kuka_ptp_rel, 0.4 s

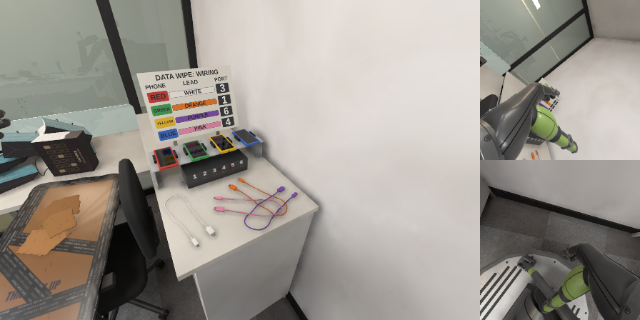R joints -17 3 0 27 26 -1 65, 43 -218 411, 13 57 -81, 9 -82 -57, 96, tips 15 -12 123, 21 106 124, 4 106 125, -13 107 122, -28 104 102. L joints 4 45 48 130 93 -51 74, 379 330 1335, 43 -89 15, -87 -45 -21, 96, tips 15 12 123, 21 -106 124, 4 -106 125, -13 -107 122, -28 -104 102. Torso joints 468. Base. Head -5 35. Camera 107 -6 1455, 82 -7 -57, -9 -100 0

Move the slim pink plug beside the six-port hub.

R: PTP_REL {A1 -0.01, A2 -0.04, A3 0.12, A4 0.01, A5 -0.06, A6 -0.01, A7 -0.06}
L: PTP_REL {A1 -0.01, A2 -0.02, A3 0.03, A4 -0.05, A5 0.06, A6 -0.02, A7 -0.07}
L: GRIP(93.9)
L: SET_index({index_x -3.0, index_y 0.0, index_z 0.0})
L: SET_middle({middle_x 0.0, middle_y 29.0, middle_z -4.0})
L: SET_ring({ring_x 0.0, ring_y 18.0, ring_z 1.0})
L: SET_little({little_x 0.0, little_y 5.0, little_z 3.0})
